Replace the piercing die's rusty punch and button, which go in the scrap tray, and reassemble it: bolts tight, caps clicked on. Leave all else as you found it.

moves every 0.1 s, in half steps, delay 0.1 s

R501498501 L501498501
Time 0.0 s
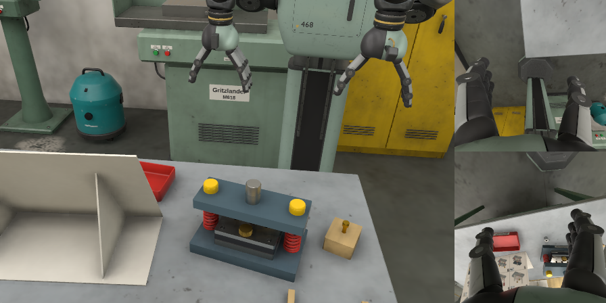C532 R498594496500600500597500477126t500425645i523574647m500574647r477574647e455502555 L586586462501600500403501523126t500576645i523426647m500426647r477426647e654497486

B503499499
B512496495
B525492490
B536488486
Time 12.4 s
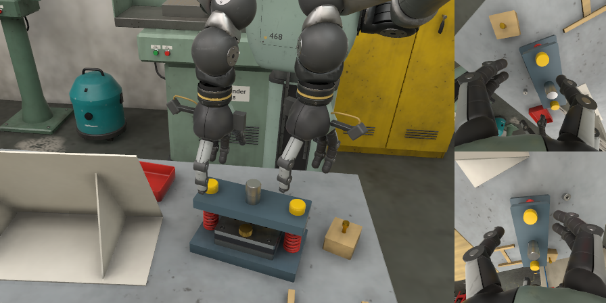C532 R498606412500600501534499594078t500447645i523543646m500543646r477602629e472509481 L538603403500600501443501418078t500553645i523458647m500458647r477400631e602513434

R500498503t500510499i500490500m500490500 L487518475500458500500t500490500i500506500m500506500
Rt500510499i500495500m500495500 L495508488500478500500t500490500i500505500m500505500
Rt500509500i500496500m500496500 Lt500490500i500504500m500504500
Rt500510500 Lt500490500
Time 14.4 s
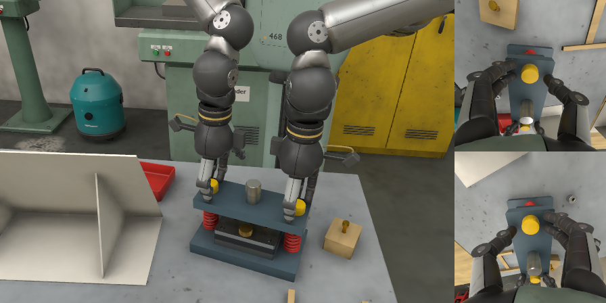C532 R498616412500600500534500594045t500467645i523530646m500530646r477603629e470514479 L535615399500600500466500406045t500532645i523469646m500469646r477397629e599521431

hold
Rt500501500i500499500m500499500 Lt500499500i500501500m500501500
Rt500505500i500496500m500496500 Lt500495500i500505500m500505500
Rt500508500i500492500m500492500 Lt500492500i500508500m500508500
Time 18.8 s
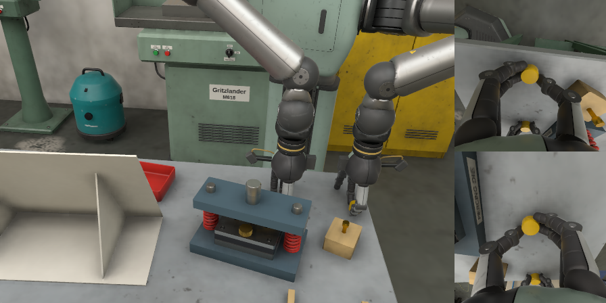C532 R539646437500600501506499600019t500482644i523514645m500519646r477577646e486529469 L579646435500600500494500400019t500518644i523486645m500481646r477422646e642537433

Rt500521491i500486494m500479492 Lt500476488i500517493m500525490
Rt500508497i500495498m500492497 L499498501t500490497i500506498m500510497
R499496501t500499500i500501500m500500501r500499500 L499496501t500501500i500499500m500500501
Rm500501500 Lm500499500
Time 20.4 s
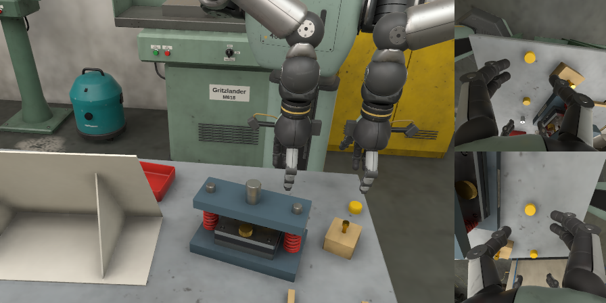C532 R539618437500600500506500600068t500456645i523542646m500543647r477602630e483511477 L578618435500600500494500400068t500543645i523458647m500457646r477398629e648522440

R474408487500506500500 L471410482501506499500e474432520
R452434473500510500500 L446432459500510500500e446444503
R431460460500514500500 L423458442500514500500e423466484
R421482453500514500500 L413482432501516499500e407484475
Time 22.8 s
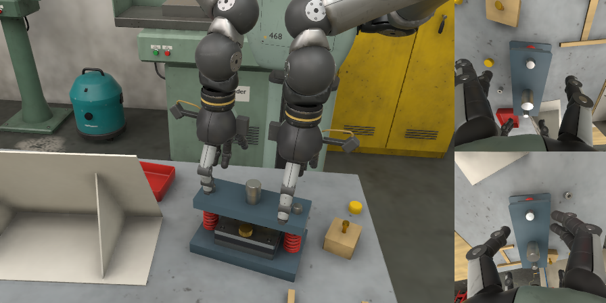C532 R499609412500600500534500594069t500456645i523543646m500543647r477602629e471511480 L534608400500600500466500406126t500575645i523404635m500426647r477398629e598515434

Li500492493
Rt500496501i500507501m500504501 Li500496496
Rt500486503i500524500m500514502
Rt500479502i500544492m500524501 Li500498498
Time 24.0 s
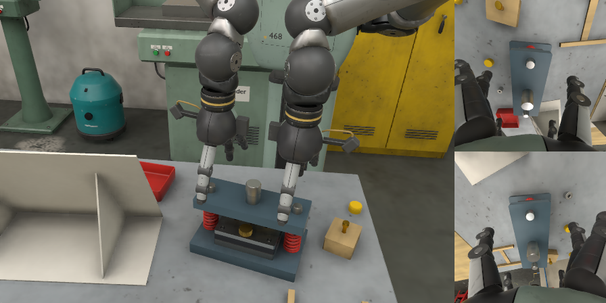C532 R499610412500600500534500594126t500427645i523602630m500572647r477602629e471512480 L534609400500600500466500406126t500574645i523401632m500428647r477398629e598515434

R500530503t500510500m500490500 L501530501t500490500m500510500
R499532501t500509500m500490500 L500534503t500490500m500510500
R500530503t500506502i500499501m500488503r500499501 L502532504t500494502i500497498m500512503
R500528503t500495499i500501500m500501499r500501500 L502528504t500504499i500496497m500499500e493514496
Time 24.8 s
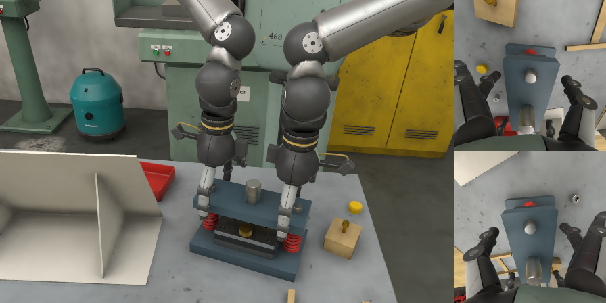C532 R499620412500600500534500594104t500437645i523602630m500559647r477602630e470518477 L534620400500600500466500406104t500563645i523399630m500441647r477398629e597520432

Rt500501500i500501499m500500499r500501499 Lt500499500i500499499m500499500r500500499
Rt500499500m500504500 Lt500501500i500497497m500496500
Rm500503499 Lt500503499i500497497m500499499
Rt500502499m500501499 Lt500498499m500507499
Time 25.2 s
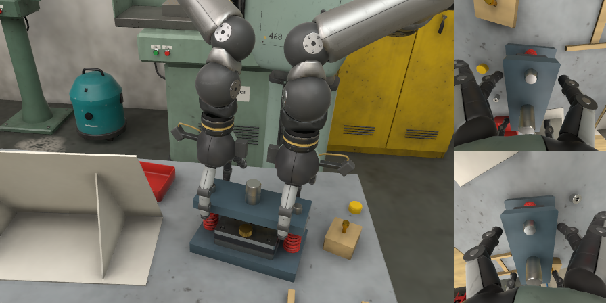C532 R499621412500600500534500594099t500439645i523601631m500556647r477601631e470518477 L534620400500600500466500406099t500561645i523400632m500444647r477401632e597520432

Rt500507500m500501500 Lt500493500m500510500
Rt500510500m500503500 Lt500490500m500510500
Rt500511500 Lt500489500m500511500
Rt500509500 Lt500491500m500499500
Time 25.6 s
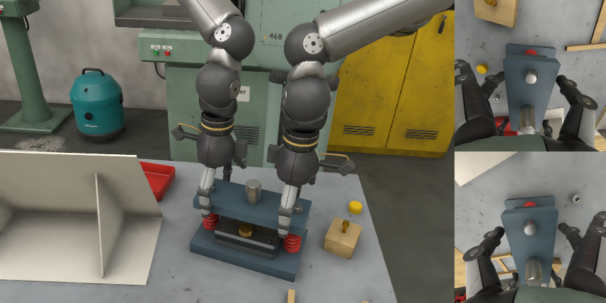C532 R499620412500600500534500594091t500448645i523601631m500557647r477601631e470518477 L534620400500600500466500406082t500552645i523401633m500453647r477402633e597520432

Rt500507500 Lt500492500
Rt500497500m500494501 Lt500489500i500497498m500525497r500497497
Rt500511500i500499500m500471499r500499500 L500500503t500472496i500501500m500554484r500499500
Rt500529496i500497503m500446490r500497503 Lt500456489i500504503m500571466r500503502
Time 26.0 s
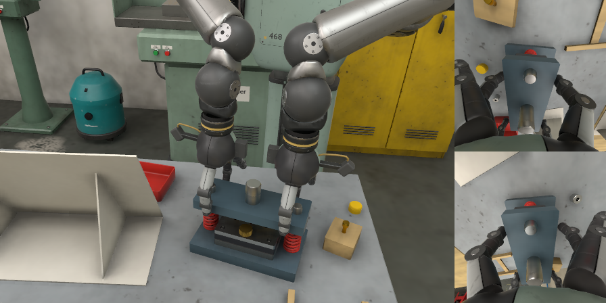C532 R499621412500600500534500594080t500451645i523600631m500549647r477600631e470518477 L534620400500600500466500406078t500549645i523401632m500454647r477402634e597520432

Rt500545488i500494505m500434473r500495504 Li500506505m500568467r500505504
Rt500545488i500494504m500437474r500494504 Lt500451486i500506505m500568465r500506505
Rt500550484i500494505m500434469r500494504 Li500507505r500507505
Rt500550484i500494504r500493504 Lt500452486r500505503
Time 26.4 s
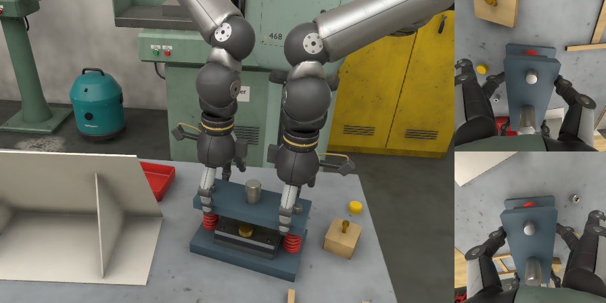C532 R499621412500600500534500594076t500452645i523593637m500547647r477592637e470518477 L534620400500600500466500406076t500548645i523408638m500455646r477408638e597520432

Ri500493504m500433468r500493504 Li500504503r500503502
R500494503r500493504 L500494500i500505503r500504502
R500490503i500495503r500493504 L500490500i500504502r500505503
R500484503i500494503r500493504 L499486501i500501501
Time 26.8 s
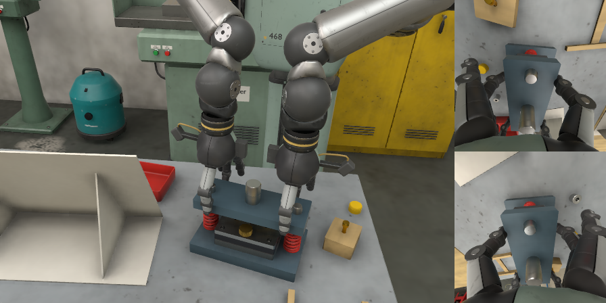C532 R499621412500600501534499594076t500453645i523586641m500547647r477585642e470518477 L534620400500600500466500406076t500548645i523414642m500454646r477414641e597520432

R500478503r500493503 L500478503i500502501r500504502
R500460503 L500460503
R502442504i500496502 L500440503i500501500r500503501
R500430506 L500428503i500501501r500503501
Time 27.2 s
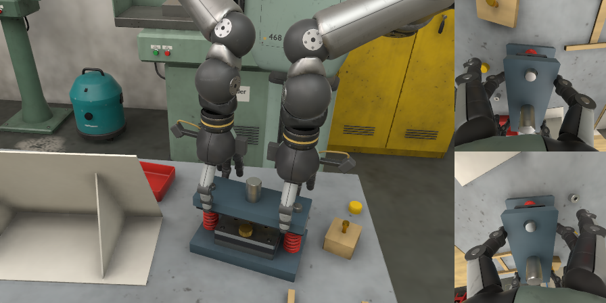C532 R499616412500600501534499594076t500453645i523580644m500547647r477578645e470515478 L534616400501600500466501406076t500548645i523416643m500454647r477418644e598518433

R499420507e513464512 L500428506i500502501r500503501
R494428524499496501500e500462521 L494426527499498501500i500502501r500503501
R488446549499492501500e476464532 L490436556500494500500i500499499
R480478576500490500500e452476538 L485470589500490500500i500500499
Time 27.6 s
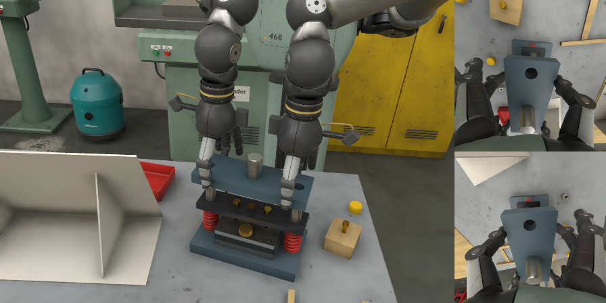C532 R498604416499600500531500595076t500452645i523578645m500546647r477577645e467507484 L533603405500600500468500405076t500548645i523417643m500454647r477422645e600511436

R475506590501488499500e441490538 L480506606500486500500i500501500
R474526595501486499500e440500537 L477524612500486500500i500503501
R474528592500484500500e442502537 L477526609501486499500i500505502
R475526593500484500500e447502538 L479526610500486500500
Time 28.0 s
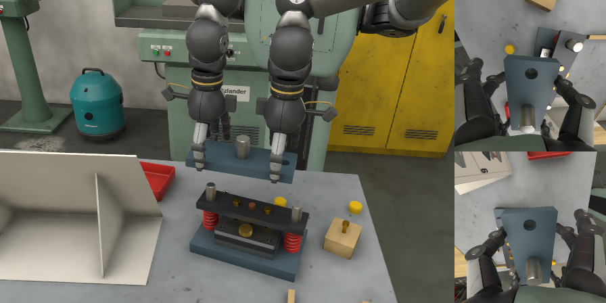C532 R492609435500600500522500598076t500452645i523578645m500546647r477577645e453505494 L529609427500600500478500402076t500549645i523419644m500455647r477422645e599513435

R478524593501486499500e451504539 L479526610500486500500
R478526596501486499500e452512538 L480528611501484501500
R479530589500484500500e444532533 L480530606501486501500
R483546579500486500500e450548520 L483546593500488500500
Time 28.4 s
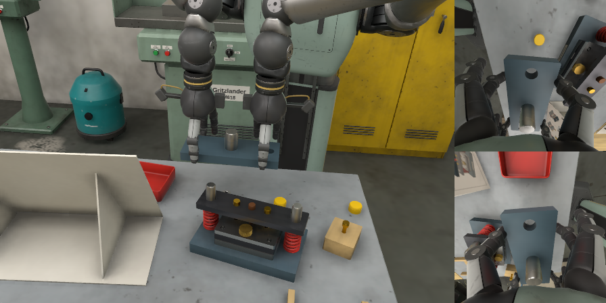C532 R486617454500600500511500599076t500452645i523578645m500546647r477577645e441509502 L524617450500600500488500401076t500549645i523422645m500455647r477422645e591517434

R488564562500490500500e469552502 L485564573500490500500
R493578537501492499500e475570486 L491580546501492501500
R499582516 L498584520
R504564504 L504568504
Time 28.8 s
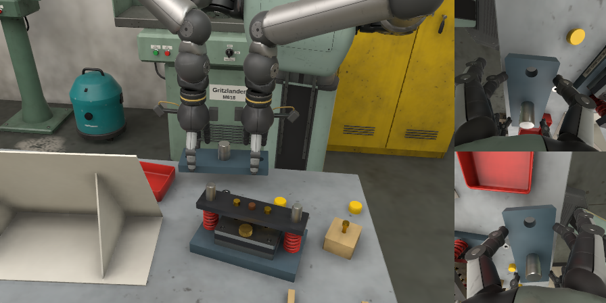C532 R484635463501600500506500600076t500452645i523578645m500546647r477578645e434523501 L521635461500600500494500400076t500549645i523422645m500455647r477422645e581529433

R504542504e498548482 L506544503e484534499
R504526504e492548488 L503526503e489522503
R503520506e495538493 L503518506e490518502
R502510504e504520493 L503508503e496512502
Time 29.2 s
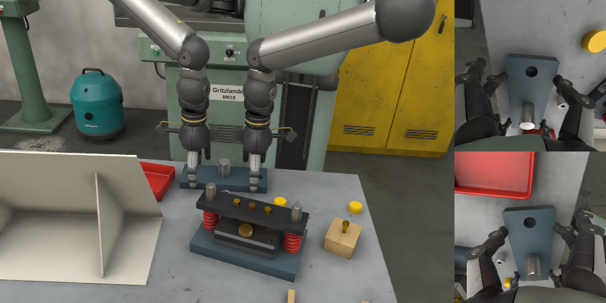C532 R484644463500600500506500600076t500452645i523578645m500546647r477578645e433532498 L521644461500600500494500400076t500549645i523422645m500455646r477422645e579535432

R502508504e503512494 Le499510501
Re504510493 L501504501
R502508504500500500500
R502516504t500540490m500443479 L500512503t500460491m500559477
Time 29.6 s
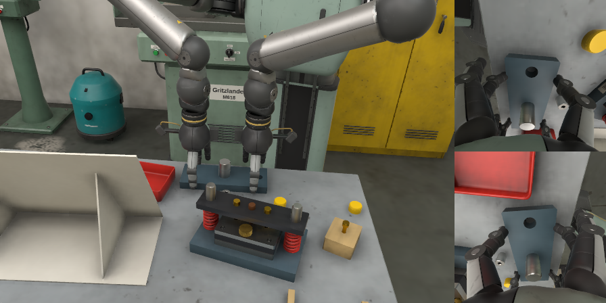C532 R484644463500600500506500600076t500453645i523578645m500547647r477578645e432532498 L521644461499600500494500400076t500549645i523422645m500455646r477422645e579535432

R502508504t500516499m500476498 L501504501t500484499m500525497
R502498507t500499500m500499501 L503494503501500499500t500501500m500500501
R500496506t500499500m500500501 L501494501
L503494503m500500499
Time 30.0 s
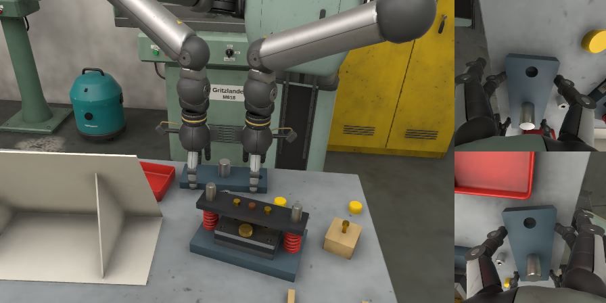C532 R484644463500600500506500600081t500450645i523578645m500549647r477578645e432532499 L521643461500600500494500400081t500551645i523422645m500452647r477422645e579535432

R503496506t500500501m500499500 Lt500501500m500501500
Rt500498501i500502499m500502500r500502499 Lt500502500m500499500
Rt500497500m500504499 L503498503t500506500i500493497m500494500r500493497
R501496501t500490499i500518489m500502499r500520488 L503496503t500508500i500484491m500493500r500484491
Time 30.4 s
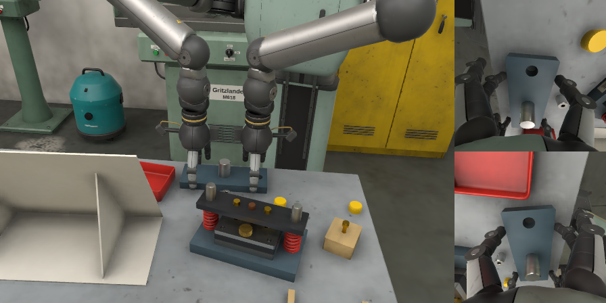C532 R484643463500600500506500600085t500447646i523579645m500550647r477579644e432532499 L521643461500600500494500400085t500553645i523421644m500450647r477421644e579535432

R501474501t500499500i500521486m500488499r500522487 L501474501t500506500i500484490r500484490
R501446501t500513501i500513492m500473498r500513492e502464513 L501446501t500502500i500485490m500498500r500485490e512462505
R504420501t500528499i500499501m500459492r500497502e502448521 L501420501t500499500i500489492r500490493e519444509
R504404501t500497499i500506495m500515500r500505496e501444528 L504404501t500498500r500493495e525438511
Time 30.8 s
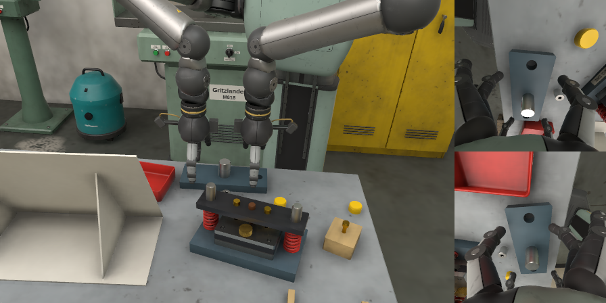C532 R484633463500600500506500600053t500455646i523596635m500526645r477595635e432525502 L521633461500600500494500400095t500559645i523402633m500446647r477402633e581527433

R503398500e502446531 L504398501i500496497r500496497e528438514
R503398497t500485499e509444529 L504398496r500498498
R507408477501504501500e518452510 L508408470500504500500t500499500i500499499
R516426452501508501500r500501499e531464487 L513426444500508500500r500499499
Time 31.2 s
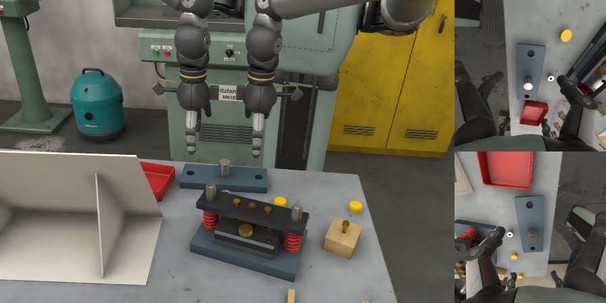C532 R484612461500600500507500600090t500445645i523602630m500553647r477602630e434513508 L522612459500600500492500400093t500557645i523398629m500446647r477399631e588514436

R523456429501512501500 L520456415500512500500r500497497
R527482414500514500500 L525484398500514500500i500497498
R528498409500514500500 L526498391500514500500
R527502411499514501500 L526502391500514500500i500498498
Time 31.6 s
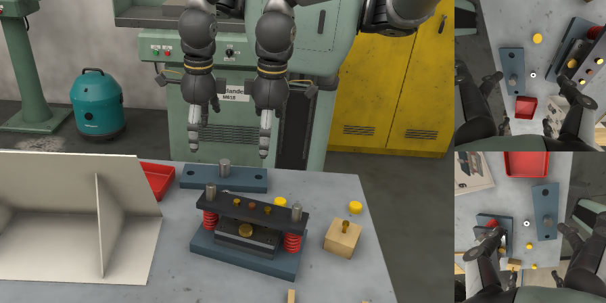C532 R490607444500600501517499599092t500444645i523602629m500554647r477601631e444511498 L526606438500600501483501401093t500556645i523398630m500446647r477400631e598512436

R528502412499514501500r500502498 L524504393499514499500e514502496
R528502412497514500500 L523504394497514500500e504502498
R528502412497514500500 L523502394497514500500e497506497
R527502414497514500500 L523504397497514500500e490510496
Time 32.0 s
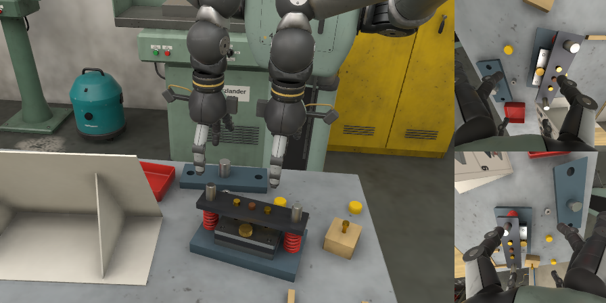C532 R495607424500600501527499596092t500444645i523602629m500554647r477601631e457514485 L531607414500600501473501404093t500556645i523397629m500446647r477400631e600513435

R522510428497512500500 L518512414499512501500
R516518450499508501500 L512518438499510501500
R507514474499504501500 L507512468
R503502494497502500500
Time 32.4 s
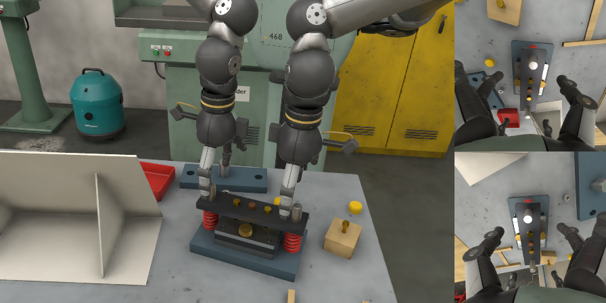C532 R499611412500600501534499594092t500444645i523602629m500554647r477601631e468518478 L534610399500600501466501406093t500556645i523397629m500446647r477400631e598516434

hold
hold
R500518503t500501500m500499500r500502498 L500518503t500499500m500501500r500498498
R499540501t500505500m500495500 L500540500t500495500m500504500
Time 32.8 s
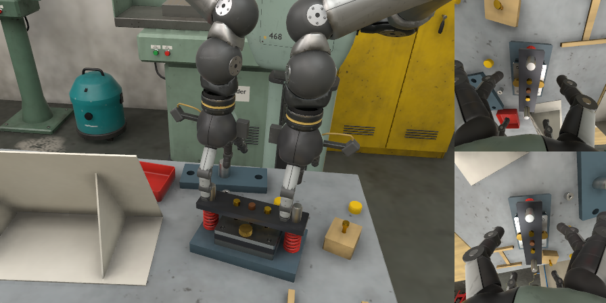C532 R499612412500600500534500594092t500444645i523602629m500554647r477601631e467519478 L534611400499600500466500406093t500556645i523397629m500446647r477400631e598516433

R499552501t500508500m500492500 L501552501t500492500m500508500
R499550501m500499500r500502498 L500550503t500489500m500510500
R502540504t500511500i500498502m500483499r500501499 L500540506t500490500i500502502m500516500r500498498
R500528506t500496500i500501500m500498500r500502498 L502528504t500504500i500500501m500501500r500497497
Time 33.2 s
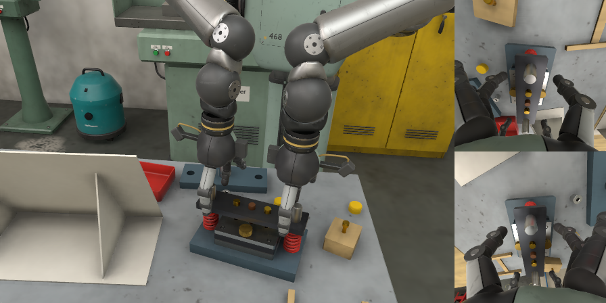C532 R499623412500600500534500594077t500452645i523602630m500547647r477600632e466525476 L534622400500600500466500406072t500547645i523398629m500457647r477401632e597522431

R502512504t500498500m500497500 L500514503t500504500m500499500
R500504503t500500499m500502500 Lt500500499m500498500
Rt500504500 Lt500496500
Rt500502500m500497500 Lt500497500i500499499m500503500
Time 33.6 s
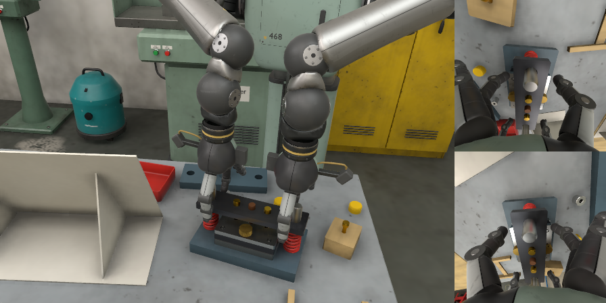C532 R499625412500600500534500594073t500452645i523601630m500543647r477600632e466526475 L534624400500600500466500406074t500548645i523399630m500457647r477401632e597524431

Rt500514499i500498501m500478497r500499500 Lt500486499i500502502m500522496r500500499
Rt500502500i500501499m500497500r500503497 Lt500498500i500499499m500502500r500496497
Rt500503500m500499501 Lt500497500i500498498m500501500
Rt500503500i500504496 Lt500497500
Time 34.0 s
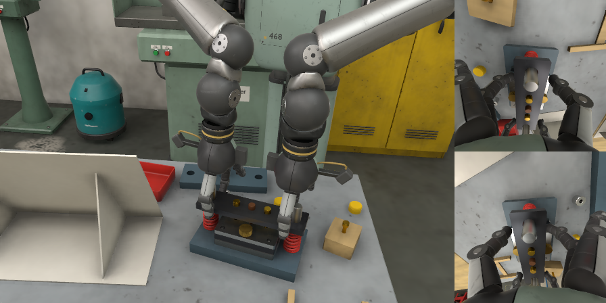C532 R499625412500600500534500594060t500458645i523599632m500536646r477598633e466526475 L534624400500600500466500406061t500542645i523399631m500464646r477401632e597524431

Rt500508500 Lt500492500
Rt500511500 Lt500489500
Rt500505500m500497499 Lt500495500m500502500
Rt500508498i500502498m500483496r500502498 Lt500492498i500500499m500516497r500500499
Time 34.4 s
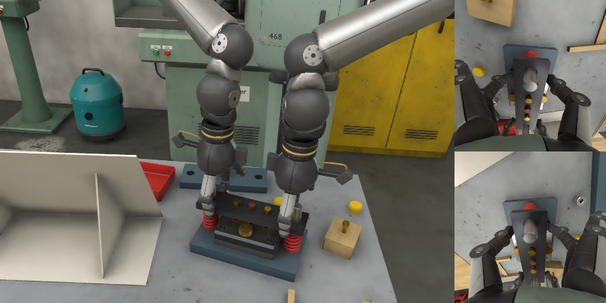C532 R499625412500600500534500594054t500465645i523598633m500536647r477599633e466526475 L534624399499600500466500406054t500535645i523400631m500464646r477399631e597524431

Rt500516496i500499500m500471492r500499501 Lt500484496i500503502m500529492r500503502
Rt500523494i500497502m500464488r500496503 Lt500477494i500505504m500536488r500506505
Ri500496503r500495504 Lt500477493i500505504r500505504
Rt500525493i500497502m500464488r500494504 Lt500475493i500504503m500536488r500504503
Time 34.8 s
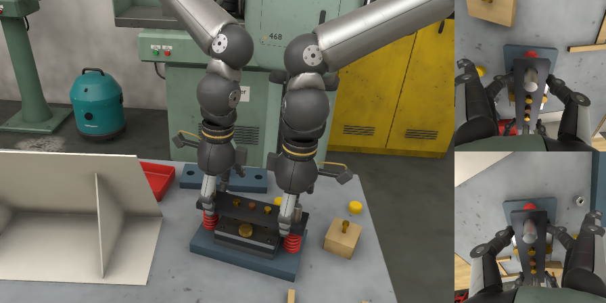C532 R499625412500600500534500594049t500465645i523591638m500532646r477595636e466526475 L534624400500600500466500406049t500535645i523407637m500468646r477406637e597524431

R500496503i500499501r500494504 Li500503502r500504503
R500492503r500495503e507494498 L501492501
R500488503i500501499m500464487r500494504 L501488501
R500484503r500494504 L500484503499500499500
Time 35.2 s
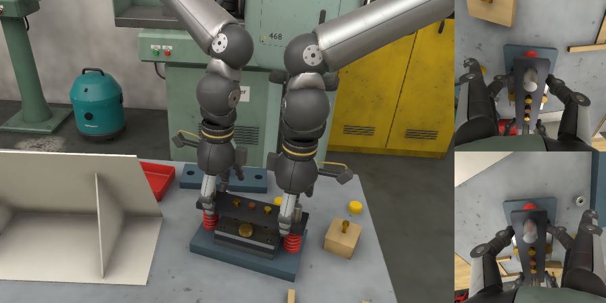C532 R499624412500600500534500594049t500465645i523589640m500532647r477588640e467525475 L534624399500600500466500406049t500534645i523412641m500467646r477410639e597523431

R500478503 L500478503
R500462503i500497502r500498501 L500462503
R500448503i500495503 L502448504
R500436503 L502438504
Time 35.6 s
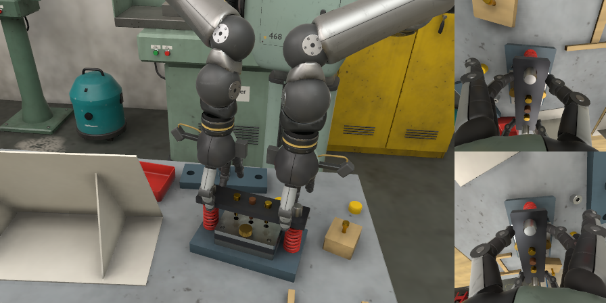C532 R499618412500600500534500594049t500466645i523587641m500533647r477584643e467521477 L534617400500600500466500406049t500534645i523413641m500467647r477410639e598520432

R503434506 L503434506
R515440513500498500500r500499500 L518436516500496500500
R532452524500494500500 L536450532500494500500e539470511
R554488535500490500500i500499501r500498501 L559488551500490500500e562488503
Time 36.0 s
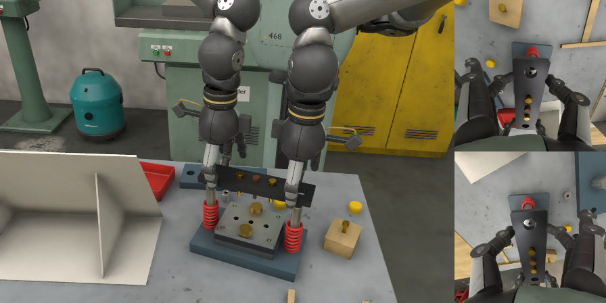C532 R502606414500600500532500595049t500466645i523584643m500533647r477583643e468515479 L538606402500600500468500405049t500534645i523413641m500467647r477410639e603513435

R569526546501486501500r500496502 L575524563500486500500e580508495
R575546549501486501500 L581544565500484500500e582522493
R575548549500486500500i500503498 L581546565500484500500e581524497
R573546550501484499500 L579546568501486499500e575526500
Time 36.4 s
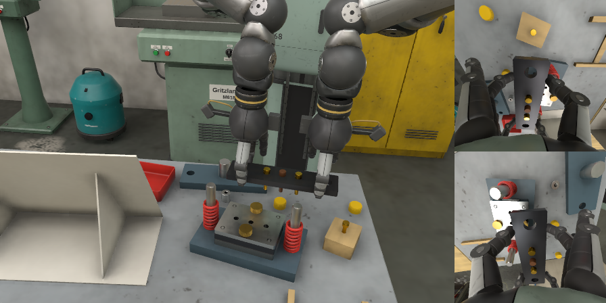C532 R518615424499600500522500598049t500466645i523584643m500533647r477580645e470518477 L555614416500600499479499402049t500534645i523413641m500467647r477410639e622516434

R571544550501484499500 L577544570501486499500e572528503
R571544550500486500500i500500499r500499500 L577544570500484500500e571530508
R569548549500486500500 L576546566500484500500i500498499m500537486r500501501e567532509
R556558540500488500500i500497501r500499500 L562556553501488499500e548534503
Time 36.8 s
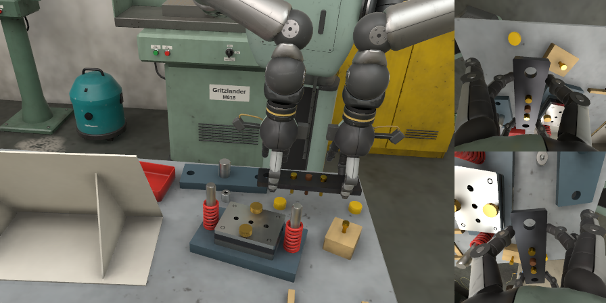C532 R534625434500600500510500599049t500465645i523585642m500533647r477578645e477524472 L571625430500600500490500401049t500534645i523413641m500467647r477410640e638522436

R537566528500492500500i500494503 L543564539501492499500e525540496
R516558515 L521556522e508536491
R502542507500498500500i500494503 L506540508500498500500e497528492
R494528503 L500528503e497532492
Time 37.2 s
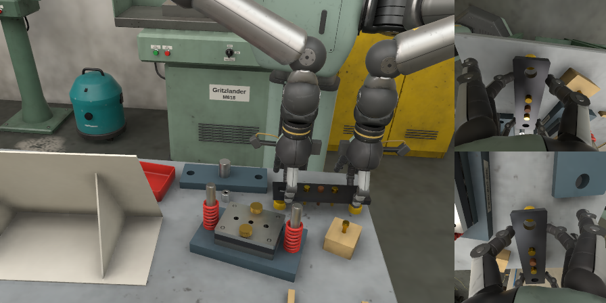C532 R540638437500600500506500600049t500465645i523580644m500533647r477578645e482531469 L577638435500600500494500400049t500534645i523411640m500467647r477411640e641530434

R494524503 L500524503e500540492
R496512502500500500500 L501512501
hold
hold
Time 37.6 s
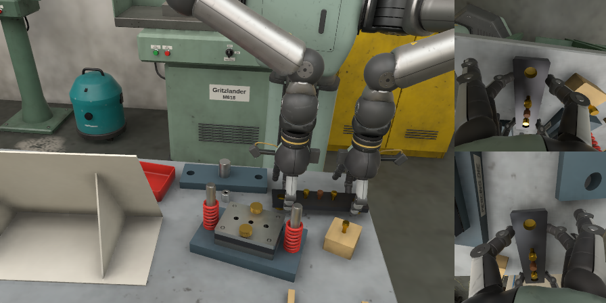C532 R540642437500600500506500600049t500466645i523578645m500533647r477578645e482533468 L577642435499600500494500400049t500534645i523411640m500467647r477411640e642535433

hold
hold
Rt500521494m500468489 L499492501t500480495m500532489
R494498503t500509498m500486497 L499496501t500491498m500514497
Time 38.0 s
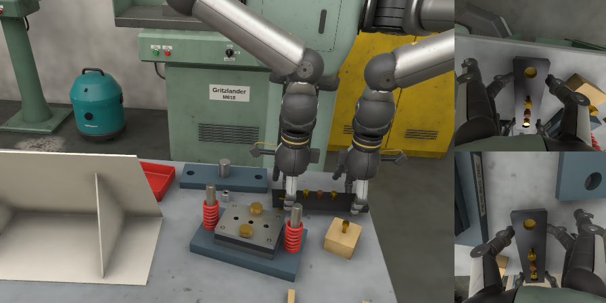C532 R540642437500600500506500600049t500465645i523578645m500533647r477578645e482534468 L577641435499600500494500400049t500534645i523411640m500467647r477411640e642535433

Rt500499500m500500501 L499496501t500501500m500500501
Rm500501500 Lm500499500
hold
R496496502t500500499m500500499 L499494501t500501500m500500499
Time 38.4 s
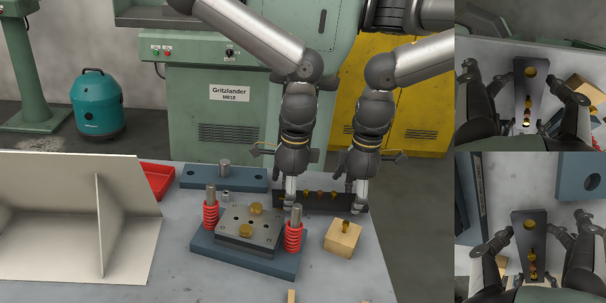C532 R540642437500600500506500600054t500463645i523578645m500535647r477578645e482533468 L577641435500600500494500400054t500536645i523411640m500465647r477411640e642535433

R499480501t500498500m500502500 L499478501t500502500m500499500
R499462501t500494500i500506497m500506500r500506497 L497462503t500506500i500497498m500495500r500497498
R499454504t500493500i500514492m500507500r500515492 L497454503t500507500i500493495m500494500r500493495
R499458504t500495500i500517490m500505500r500517490 L500458503t500505500i500490493
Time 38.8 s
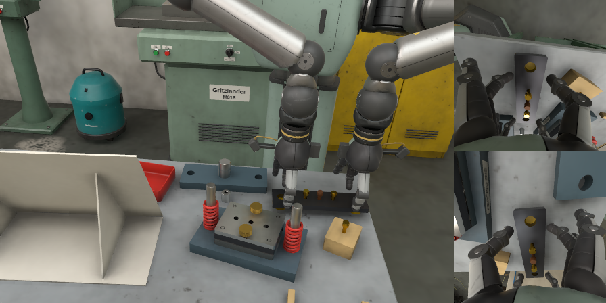C532 R540635437500600500506500600062t500459645i523583643m500539647r477584642e481530469 L577635435500600500494500400062t500540645i523409638m500461647r477409638e643531435

R499474501t500498500i500513491m500502500r500515490 L499472501i500492493m500498500r500495496
Ri500511492r500511492 Li500493494r500495496
R499498501i500508493r500508494 Li500493494
Li500493494
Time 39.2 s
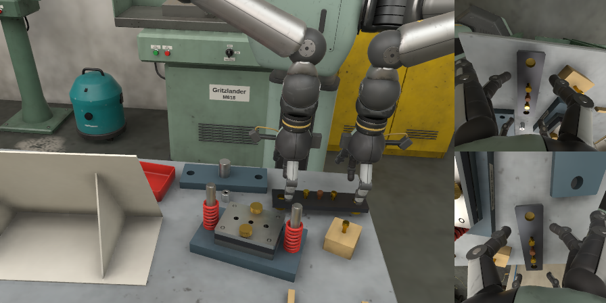C532 R540632437500600500506500600066t500457645i523599632m500541647r477601631e481528470 L577632435500600500494500400066t500543645i523402633m500459647r477403634e644530435

Rt500502500i500504497m500498500r500502498 L499494501i500496496r500496496
Rt500505500m500495500 L497474497r500496496
Rt500508500m500492500 L494452486500502500500
Rt500511500m500489500 L484448458500506500500r500498498e489466506
